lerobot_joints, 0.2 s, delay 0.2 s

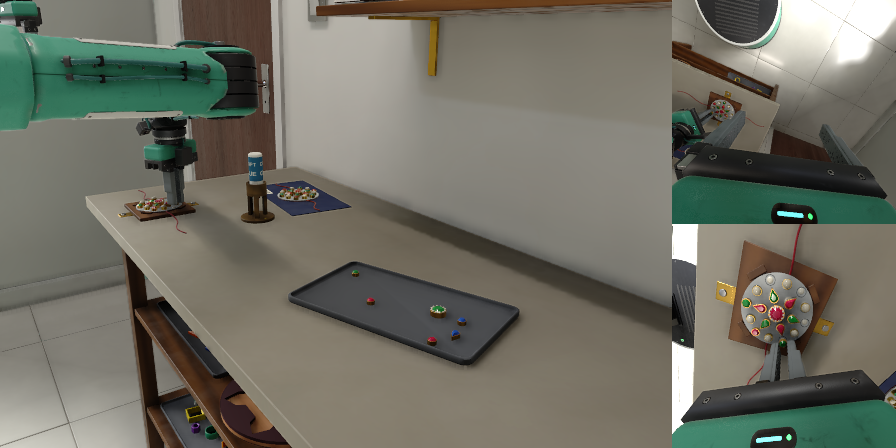R joints 86 1 -98 76 -92 81 -30, 587 109 834, 0 -1 -100, 96 26 0, 11. L joints 152 72 -129 120 115 -100 44, 427 391 1112, 0 0 -100, 0 100 0, 110. Torso joints 574. Base. Camera -57 -948 1174, 70 64 -32, 67 -74 0
{"right_j1.pos": 85.9, "right_j2.pos": 1.3, "right_j3.pos": -98.2, "right_j4.pos": 75.8, "right_j5.pos": -92.2, "right_j6.pos": 81.1, "right_j7.pos": -30.4, "right_grip.pos": 10, "left_j1.pos": 152.1, "left_j2.pos": 72.0, "left_j3.pos": -129.4, "left_j4.pos": 119.6, "left_j5.pos": 114.6, "left_j6.pos": -99.8, "left_j7.pos": 43.5, "left_grip.pos": 100, "t1.pos": 574.0, "forward.pos": 0.0, "left.pos": 0.0, "turn_left.pos": 0.0}

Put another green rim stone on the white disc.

{"right_j1.pos": 85.3, "right_j2.pos": 1.2, "right_j3.pos": -98.6, "right_j4.pos": 75.5, "right_j5.pos": -92.7, "right_j6.pos": 80.5, "right_j7.pos": -30.4, "right_grip.pos": 8, "left_j1.pos": 152.1, "left_j2.pos": 72.0, "left_j3.pos": -129.4, "left_j4.pos": 119.6, "left_j5.pos": 114.6, "left_j6.pos": -99.8, "left_j7.pos": 43.5, "left_grip.pos": 100, "t1.pos": 574.0, "forward.pos": 0.1, "left.pos": -0.2, "turn_left.pos": 0.0}
